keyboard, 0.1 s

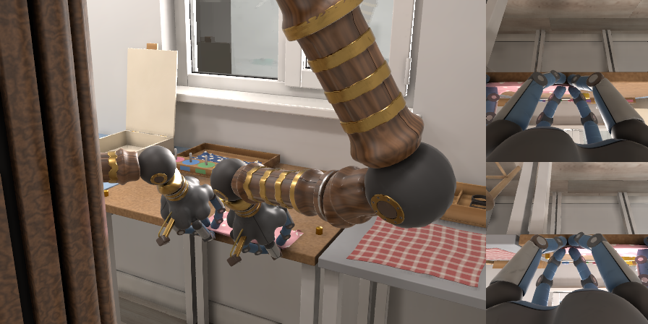R 66 551 1097, 32 77 56, -35 -46 82, 14, tips 0 -15 180, 18 0 179, 0 19 181, -18 0 179. L -92 550 1188, 32 76 56, -88 46 -12, 12, tips 0 15 179, 17 1 180, 0 -17 179, -17 0 180. Base. Camera 560, 0 30 95, 100 0 0

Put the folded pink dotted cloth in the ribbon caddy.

R> x10 thumb 0 3 -2 index -1 0 -1 middle -1 -3 -2 ring 3 0 -1 L> x12 thumb 0 2 3 index 4 0 4 middle 0 -4 3 ring -4 1 4
